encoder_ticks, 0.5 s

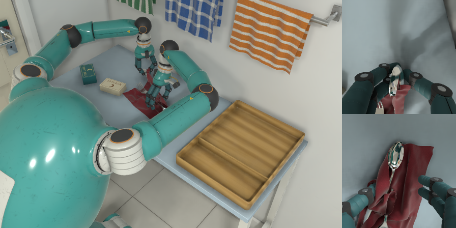R joints 118 36 -72 79 -75 97 69, 492 11 29, -29 2 -96, -96 -2 29, 66, tips 0 -42 145, 12 40 147, -12 40 147. L joints 108 58 -63 79 -93 94 17, 615 196 25, 0 -2 -100, 88 -48 1, 0, tips 0 13 145, 12 -5 147, -12 1 144. Torso joints 308. Base. Camera -294 -730 966, 56 47 -68, 65 -76 1
3387,2454,1224,2945,1193,3147,2835,66,0,-42,145,12,40,147,-12,40,147,3273,2707,1328,2952,995,3120,2240,0,0,13,145,12,-5,147,-12,1,144,308,0,0,2048

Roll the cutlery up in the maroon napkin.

3378,2450,1217,2933,1200,3156,2837,65,0,-40,146,12,41,147,-12,41,147,3272,2707,1330,2951,994,3122,2239,0,0,-7,134,12,12,137,-12,13,138,307,0,0,2048
